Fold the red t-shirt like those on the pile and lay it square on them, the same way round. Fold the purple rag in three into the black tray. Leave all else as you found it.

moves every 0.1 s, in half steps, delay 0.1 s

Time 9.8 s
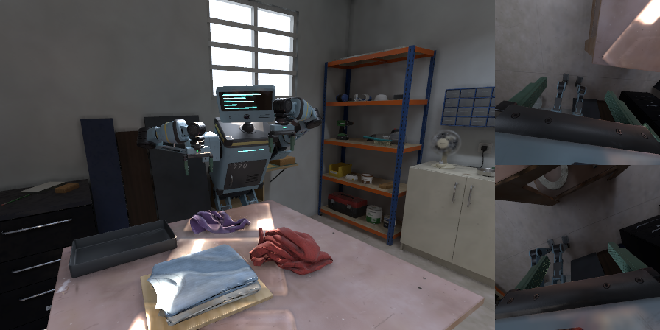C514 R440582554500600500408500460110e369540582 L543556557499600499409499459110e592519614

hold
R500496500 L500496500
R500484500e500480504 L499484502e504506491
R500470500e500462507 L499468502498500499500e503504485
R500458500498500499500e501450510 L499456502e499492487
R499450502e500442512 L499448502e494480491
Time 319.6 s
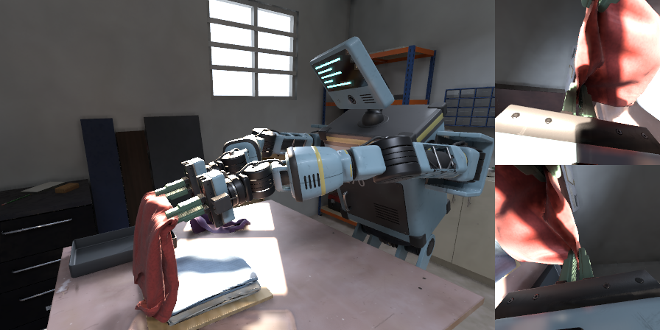C514 R445558396415525454478403488007e514536495 L461557367415525454521597513007e584533389

R526524515507500490500 L527524513505500489500
R525522514507500490500 L526524515505500489500
R525524514505500489500 L525524514507500490500
R525524514504500491500 L525526514505500492500
R525526514505500492500e495494511 L526526512504500491500
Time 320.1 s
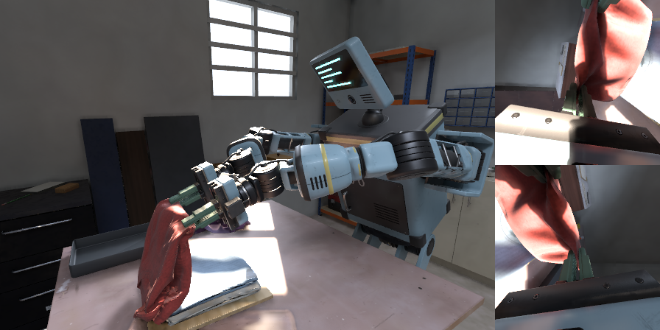C514 R452564400418535456469406483007e511536500 L468564371418535456530594519007e588530383

R525526514505500492500 L526526515504500491500
R524524515504500493500 L525524514505500492500e511488490
R525526514504500493500 L524526515505500492500
R525526514504500491500 L525524514503500492500
R525526514504500491500 L526526512504500493500
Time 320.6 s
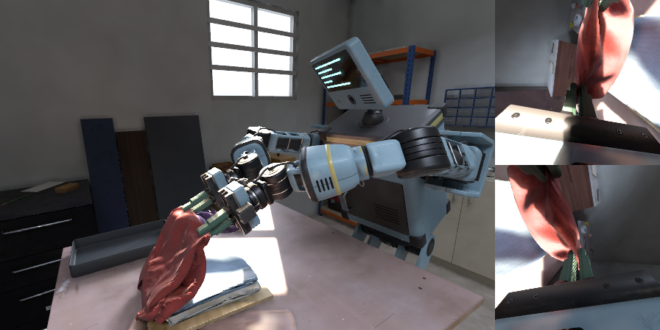C514 R458571404420542457464409480007e510535503 L474570375420543457537591522007e591528381

R522526514504500493500 L526526512505500492500
R523528512505500492500 L525528514505500492500
R523528512505500492500 L522526514503500492500
R523528512504500493500 L523528512504500491500
R522528514503500492500 L523528512505500492500
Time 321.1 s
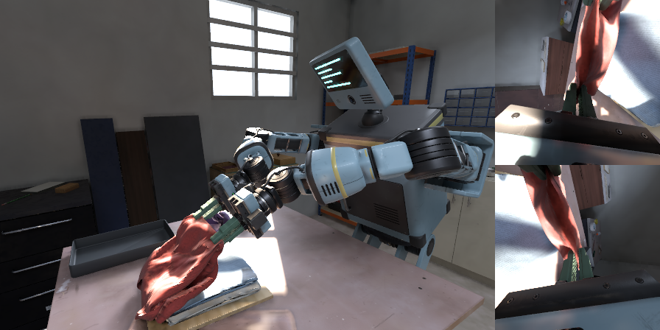C514 R465578407423550459457413476007e509537506 L481577378423549459543587525007e593528378

R523528512504500491500e497500508 L523528512504500493500
R523526512505500492500 L523528512503500492500
R523526512504500493500 L523526512504500491500e505498496
R523530512504500493500 L523528512505500492500e504494498
R523528512504500493500 L523528512504500493500e502500497
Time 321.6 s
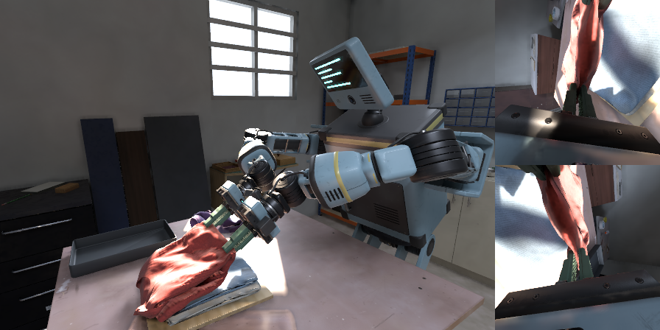C514 R471585411427556461451417473007e508538508 L487585382427557461549582528007e594529376

R522530514505500492500 L523530512503500492500
R521522511503500492500 L521524511504500493500
R523530512504500491500 L523530512505500492500
R520526510504500493500 L521526511504500493500
R518524509504500493500 L520524510503500492500
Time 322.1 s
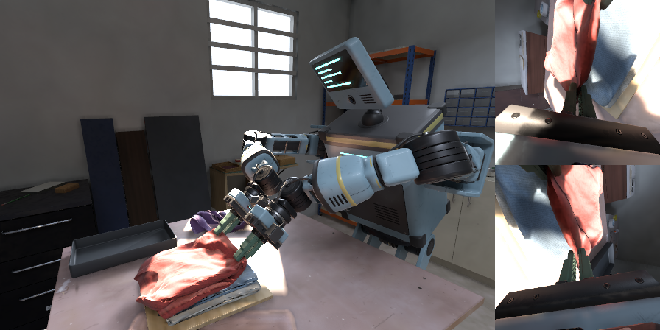C514 R477593414432563463445422470007e507540509 L493593385431563464554578532007e595530375

R515520507504500493500 L515520507503500492500
R510514507503500495500 L510514507503500495500
R505508503 L505508503
hold
hold
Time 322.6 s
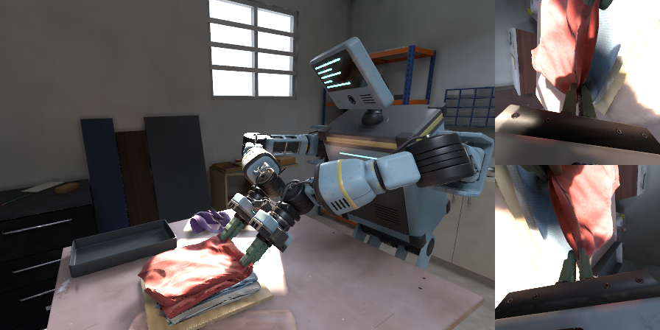C514 R481598416434567465441426468007e507542509 L497597387434567465558574533007e596531374

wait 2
R503502502 L503502502
R505504503 L507504504
R508506505 L508506505
R510508507 L508508505
R508510505 L510510507
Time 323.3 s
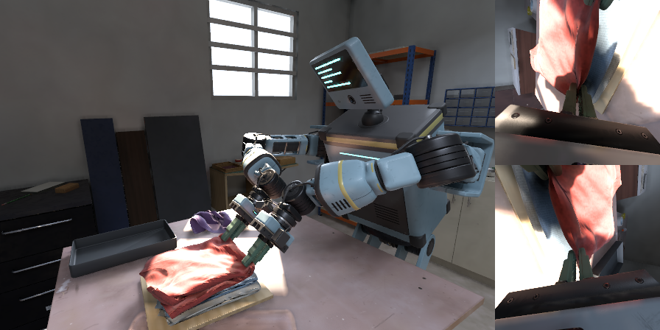C514 R482599417434567465441426468007e507543510 L498598388434567465558574533007e596532373

R508508505 L510510507
R507506504 L508510505
R505506503 L507508504
hold
hold
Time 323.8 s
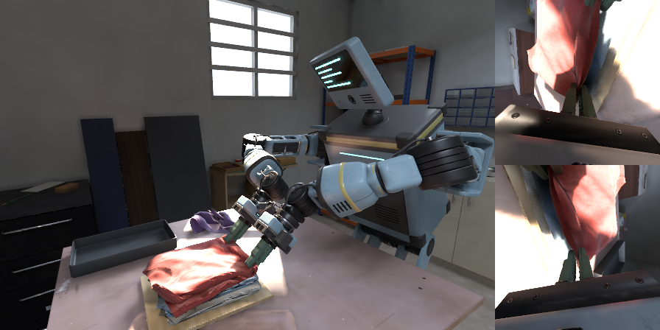C514 R484601418434567465442425468007e507543510 L500599389434566465557575533007e596532373

hold
R500498500500500500508 L501502498501500498508
R498494499500500500516 L499498497501500498516
R498492499 L498496499
R497492498500500500507 L500500500501498498509
R497494498 L498496499
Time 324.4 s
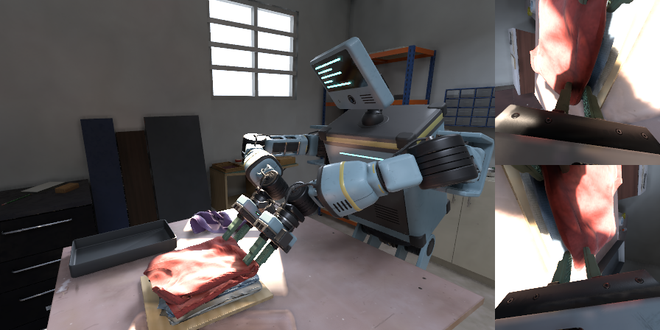C514 R484600418434567465442425468029e507543511 L499598389434566465557575533028e597532373

R498494499 L498498499501500498500
Re501490498
hold
R508498505 L508498503e502490501
R518498512 L518496509
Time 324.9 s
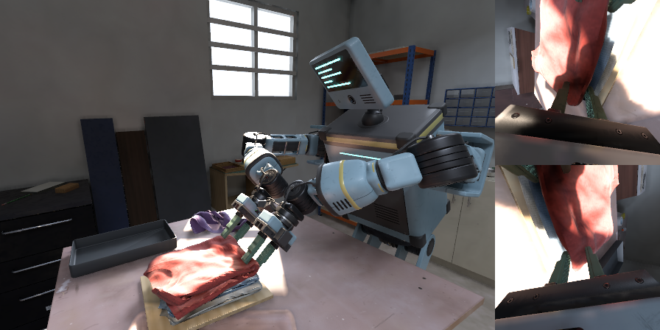C514 R484599418434567465442425468030e507541511 L500598389435567465558574534030e597531373

R528494516 L528492516
R535492520 L536492521
R538482522502500497500 L539482521499500497500
R536474521504500493500 L537472519502500494500
R535466520503500492500 L534464517505500492500
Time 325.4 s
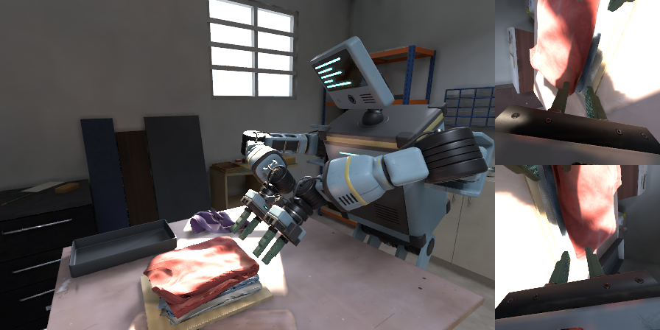C514 R492595423435568465440427467030e506539514 L508595394435568465559573534030e601526371

R532462521504502491503e499488509 L531462515505500492500e517462499
R521462523504506486500e500470514 L523462508505500492500
R512466529502510482500 L514462497507498490504
R507466530500512481500 L508460491509498489500
R505472532501512479503 L507464490509498489500
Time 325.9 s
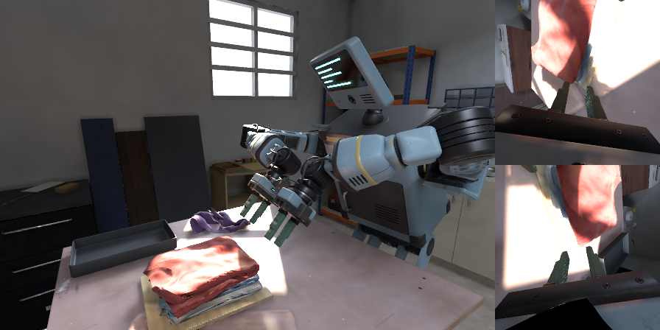C514 R499585430443576470430435469033e506532519 L515584396441575469564566538034e606517370

R504468531501514479500 L506462487508498491500
R505468532501514479500 L508462488507498490504
R504468531501514479500 L508462488508498491500
R504468531503514481505 L508462488508498491500
R505468532503514481500 L508464488509498489500
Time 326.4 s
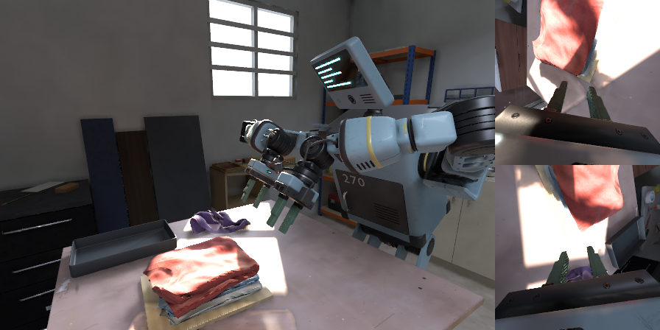C514 R500577438454586477417449478036e505529525 L517575393448581474569558544038e609514369

R507468530501514479500 L508464488509498489504
R505466532501514479500 L508460488508498491500
R505466532501512479503 L508462488507498490500e508486503
R505470529500512481500e503484521 L507464490507498490500e506484506
R503474525501512484500 L505470492507500493503e502490504
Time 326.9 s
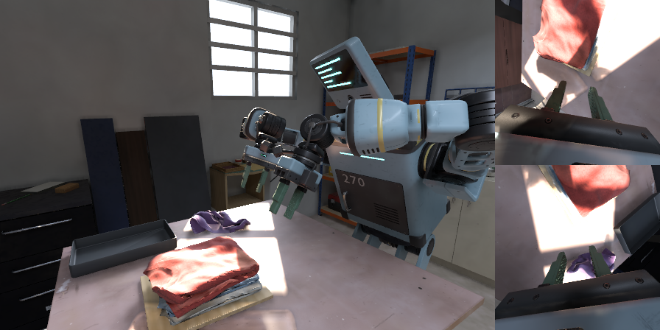C514 R501567447470594484406468489044e505525532 L519563390457588480573546550042e612510369

R503478521501510487500 L505474492506500494500
R503484514502506489500 L503482492503498495500
R503492507 L502492497
R501498503499502497500 L500498500500500500500
L500500500
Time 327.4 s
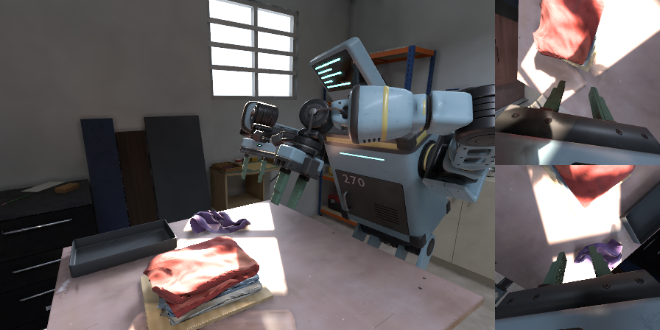C514 R502563451478597486403477495044e506524534 L520558388461591483575541552045e613509369

R500500500500500500500
hold
B500498500
B499495500
B498492500
R499500502 B498489500
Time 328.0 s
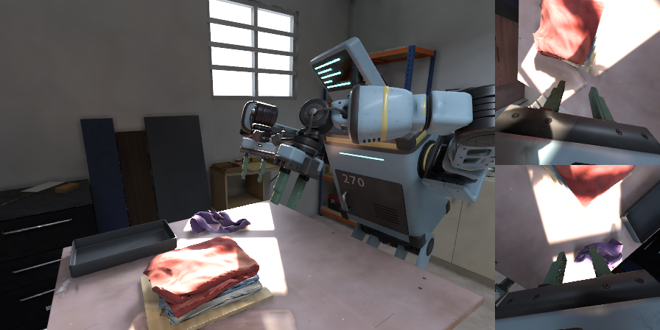C514 R502563452478597486403478496044e505524536 L520558389461591484575541552045e612509371

B498486500
B497483500
B496481500
B496478500
B495475500
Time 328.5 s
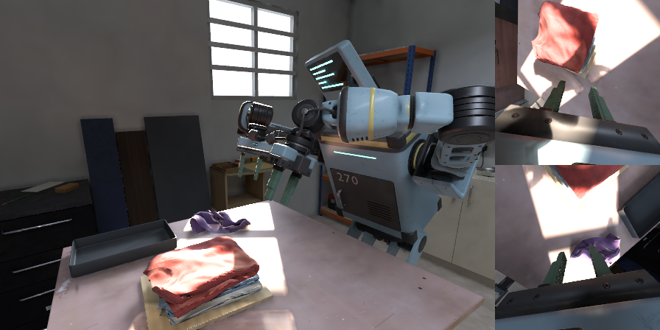C514 R498563461478597486403478496044e501524545 L516558397461591483575541552045e608509380

B495472500
B495470500
B494469500
B494467500
B494465501
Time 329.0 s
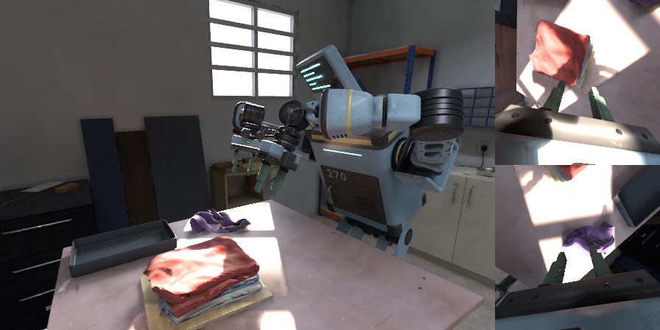C514 R492563476478597486403478496044e495524560 L510558413461591483575541551045e602509395

B493464501
B493463500
B493462500
B493462500
B493461500
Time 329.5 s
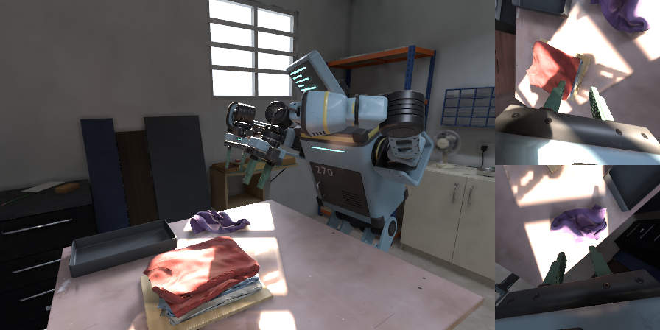C514 R484563495478597486403478495044e486524579 L502558432461591483575542552045e594509414

B493461500
B493461500
B493462500
B493463500
B493463500
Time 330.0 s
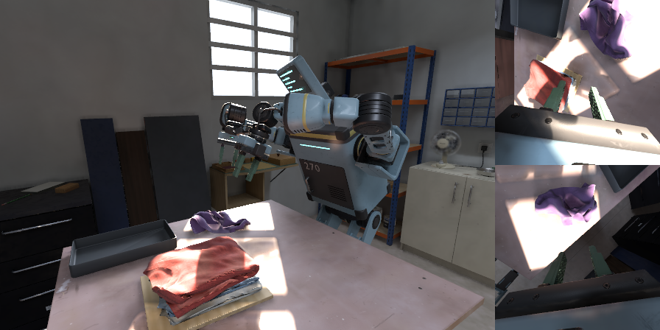C514 R475563515478597486403478495044e478524599 L493558452461591483575542552045e585509434

B493465500
B494466500
B495468500
B495470500
B495473500
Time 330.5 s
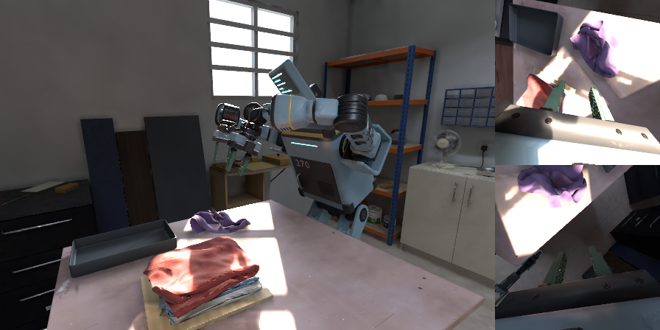C514 R468563532478597486403478495044e470524616 L486558469461591483575542552045e578509451

B495475501
B495477501
B496479500
B497482500
B498486500
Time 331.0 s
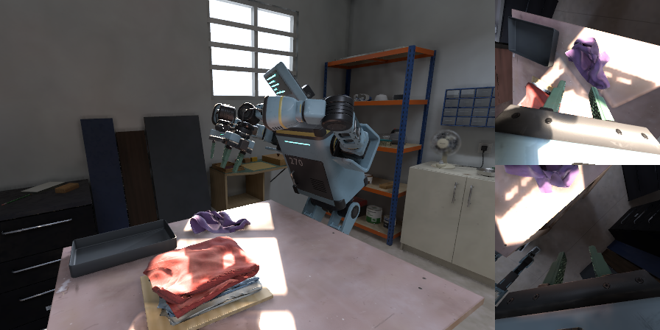C514 R463563544478597486403478495044e466524627 L481558481461591483575542552045e573509463

B498489500
B498491500
B499494500
hold
B500499502
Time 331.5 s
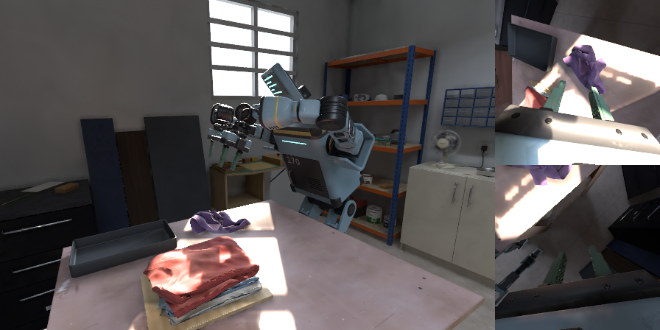C514 R461563549478597486403478495044e464524631 L479558486461591483575542552045e571509466

B500497506
B500494511
B500491516
B500488520
B500485524
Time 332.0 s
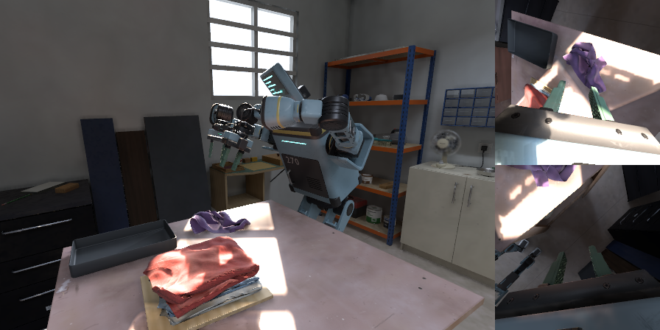C514 R461563546479597485403478492044e461524629 L481558484462591482573542554045e574509468

B500483529
B501481534
B501479538
B501476542
B501474545
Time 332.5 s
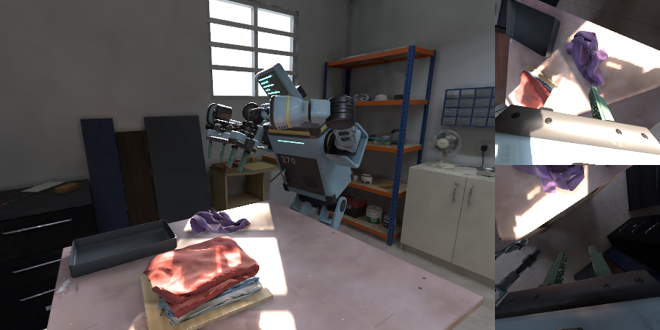C514 R461563538481597483405478479044e449524619 L489558479464591477565542563045e585509476

B501472548
B501470552
B502469556
B502467558
B502466560
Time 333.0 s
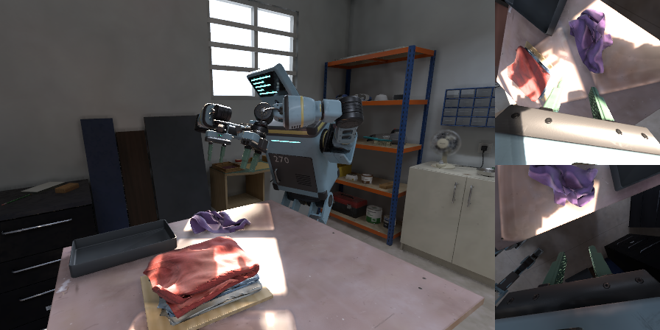C514 R463563526485597479411478461044e435524602 L502558474470591471552542575045e597509490

B502465562
B502463564
B502462566
B502461568
B503461569
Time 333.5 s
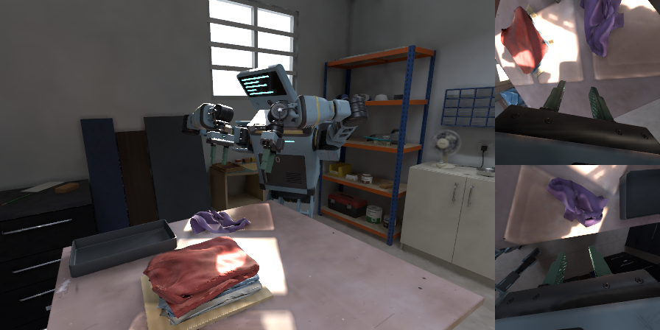C514 R468563513490597477421478443044e426524584 L518558471477591465534542584045e606509506

B503461569
B503460570
B502461569
B502461568
B502462567
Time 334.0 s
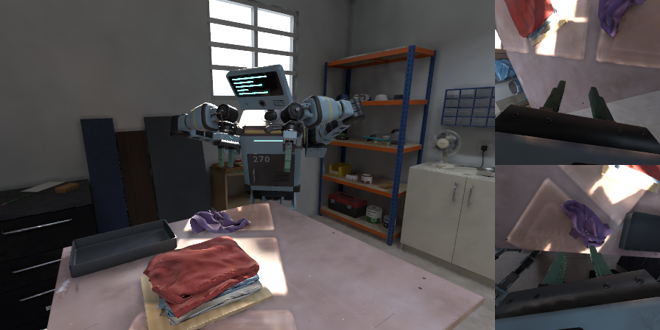C514 R479563499497597475441478422044e418524551 L539558472488591459508542591045e614509534

B502462566
B503463566
B503463564
B502464562
B501466560
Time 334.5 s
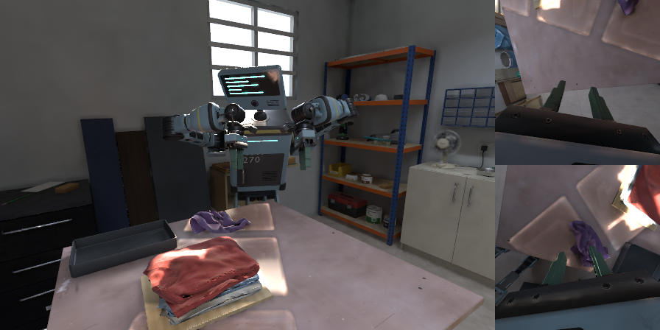C514 R492563489503597475463478410044e419524525 L557558478498591458485542590045e613509556

B502468557
B502469554
B501471551
B501472549
B501475545
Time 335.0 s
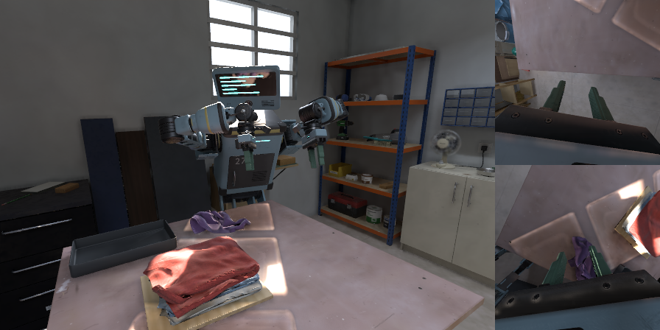C514 R503563484508597476481478404044e424524507 L568558486507591458468542585045e610509571

B501477541
B501479537
B501481533
B500484529
B500486524
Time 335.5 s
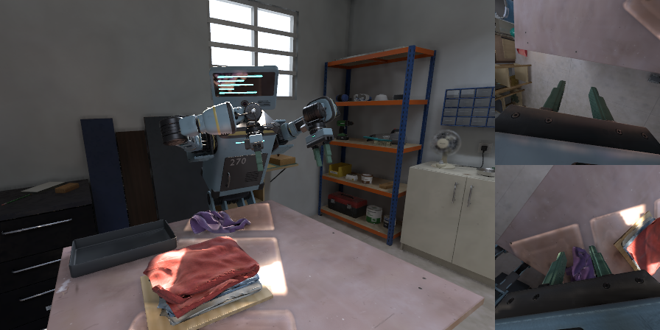C514 R513563481512597477496478403044e432524491 L577558494513591460455542579045e604509586

B500489519
B500491515
B500494511
B500497506
B500498501
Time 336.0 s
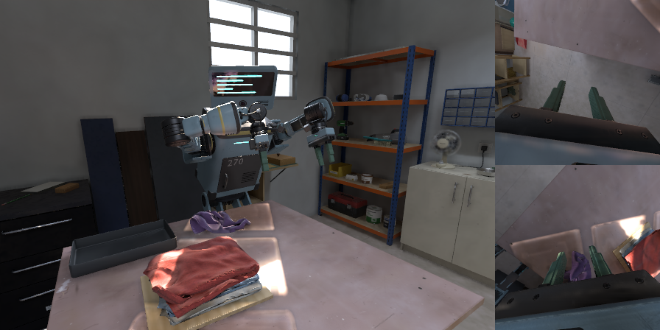C514 R517563481513597478502478403044e434524486 L580558497516591461450542576045e601509590

B501495500
B501490500
B501485500
B502480500
B503475500
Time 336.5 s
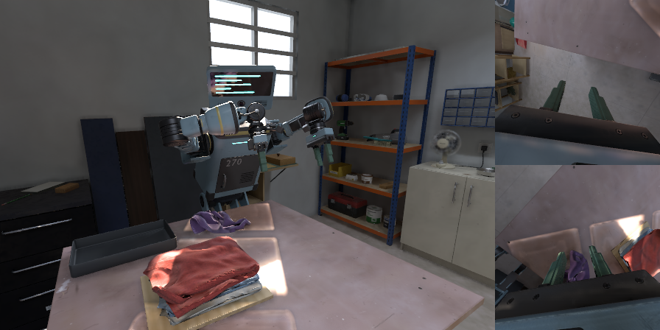C514 R513563478513597478502478403044e429524482 L576558495516591461450542576045e596509586

B503471500
B503468500
B503466500
B503465500
B503464500
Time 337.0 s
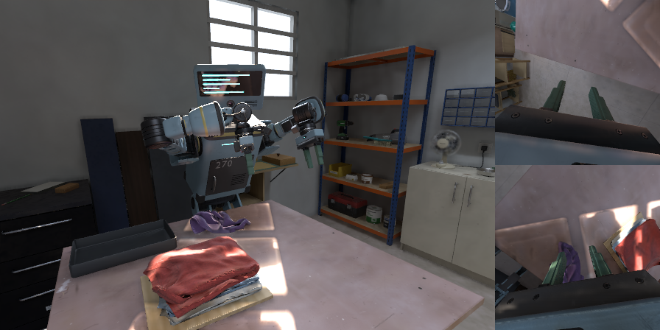C514 R499563467514597478502478403044e415524471 L563558484516591461450542576045e582509575

B504464500
B504466500
B503468500
B502471500
B502474500
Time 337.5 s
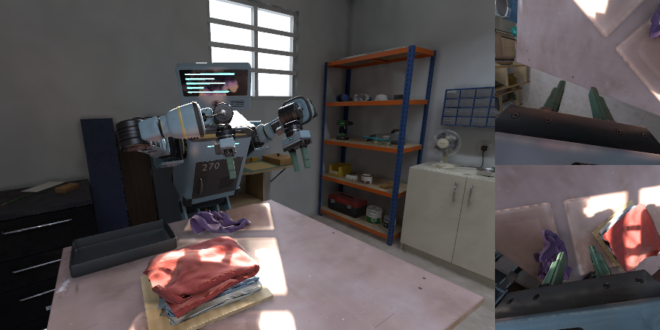C514 R486563456514597478502478403044e403524462 L549558473516591461450541576045e570509566

B502478500
B502483500
B502488500
B501493500
B501497500
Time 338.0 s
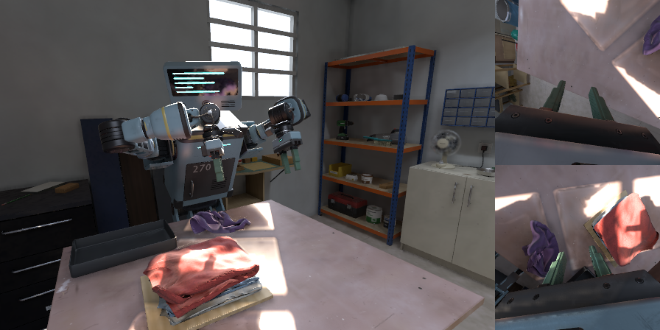C514 R477563450514597478502478403044e394524455 L540558466516591461450542576045e561509559

B503494499
B507486499
B510479500
B513473500
B515469500
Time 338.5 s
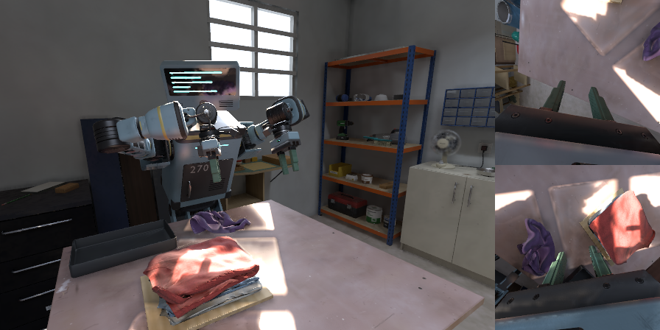C514 R474563445513597478502477403044e391524450 L537558461516591461450542576045e558509553

B516467500
B516469500
B514473500
B511478500
B507485500
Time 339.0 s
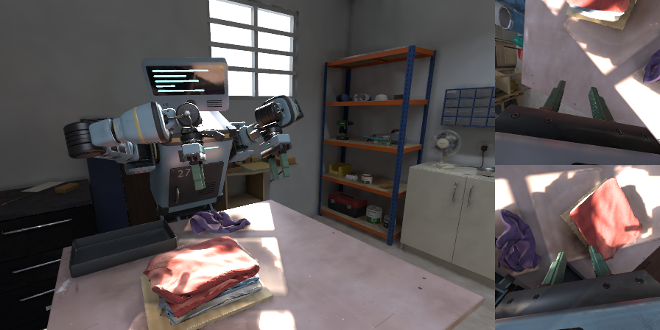C514 R463563428514597478502478403044e381524434 L527558445516591461450541576045e548509537

B504493500
hold
hold
hold
hold
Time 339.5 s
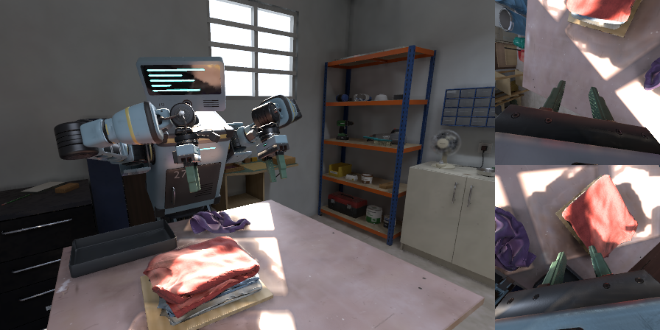C514 R461563424513597478502478403044e379524430 L525558441516591461450541576045e546509533

hold
hold
hold
R496504507504504498500
R491508513508510495503
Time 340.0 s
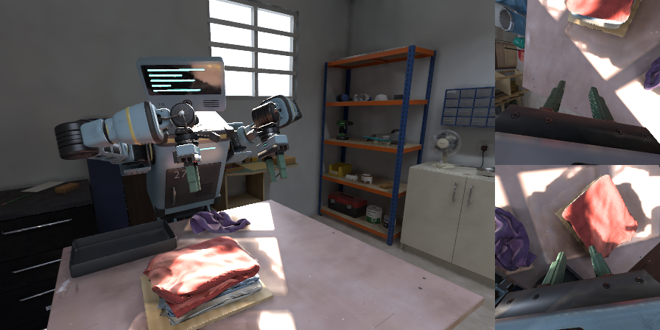C514 R461563424513597478502478403044e379524430 L525558441516591461450542576045e546509533

R487512520510514495500
R485516526513518494500
R482520531517520492500
R481520533518522490500
R481520533518524490500
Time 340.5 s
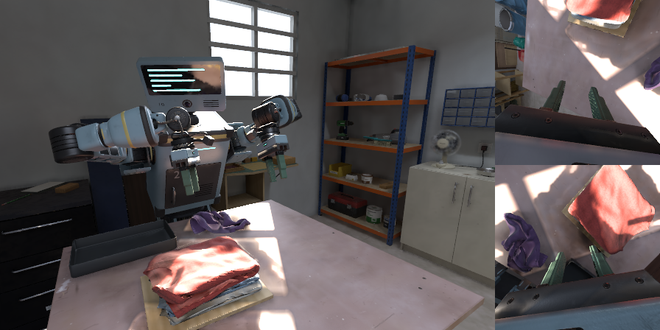C514 R458567431516598486487488401047e374527429 L525558441516591461450542576045e546509533

R483520534520524491500
R483520534520522491500
R481520533518522490500
R480520535518524490500e463512505
R483518534518524490503
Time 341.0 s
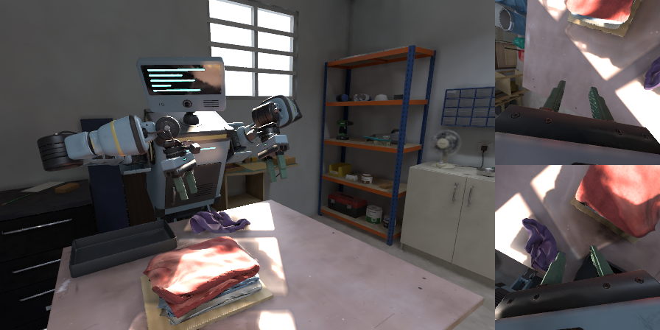C514 R452573441525597500463509407047e363533429 L525558441516591461450541576045e546509533

R483518534520524491500
R483520534520522491500
R482518531518522490500
R482520531518524490500
R483520534518524490500
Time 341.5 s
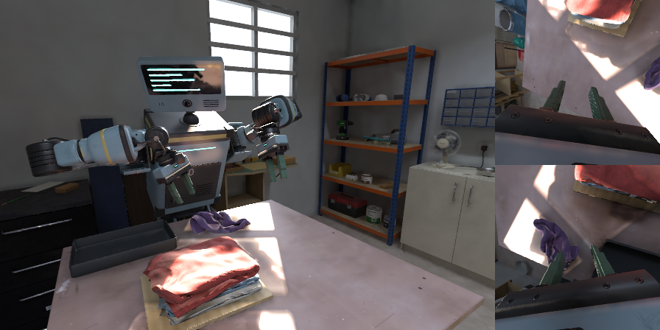C514 R447578450534594510445528421050e353538431 L525558441516591461450541576045e546509533

R485524533521522490500
R490530534523520491500
R494536534523518491500
R499542535524518492500
R499544535524518492500
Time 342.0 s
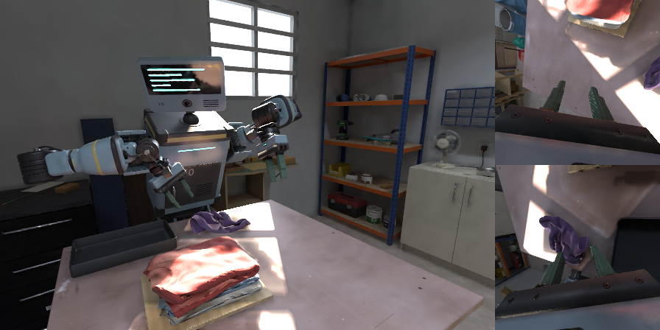C514 R444586459545587520434548441050e344545434 L525558441516591461450542576045e546509533

R498538532522516492500
R499532528519514493500e482514510
R499528523515512495500
R499520516512508496500
R500510507507504497500
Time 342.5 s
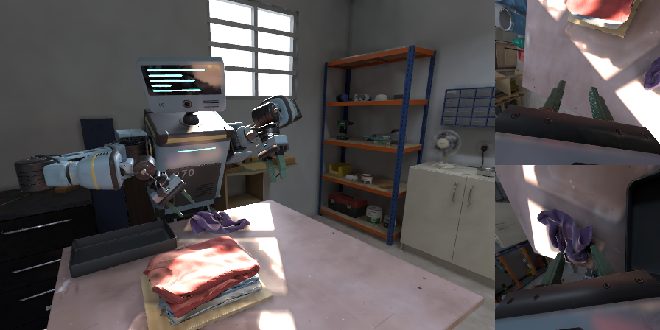C514 R444595467553580528431560461050e339550437 L525558441516591461450542576045e546509533

hold
hold
hold
R500500500497494501500
R501500498493488500497
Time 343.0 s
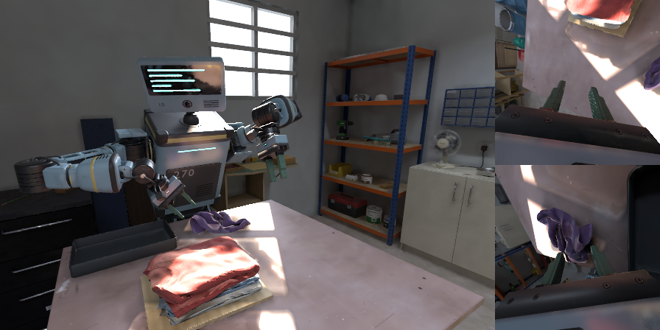C514 R444596468554579530431561461050e339551437 L525558441516591461450542576045e546509533

R502502497488482497500
R500502496486478496496
R500502496483474496500
R502500494482472498500
R503500495481470497500
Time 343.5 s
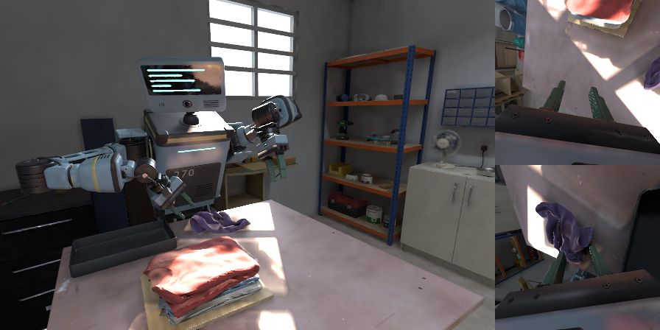C514 R444597467549582530444556439045e342551436 L525558441516591461450542576045e546509533

R502502494481470497496
R502502494481472497500
R502502494482472495500
R502502494482470495500
R500502496482470498496
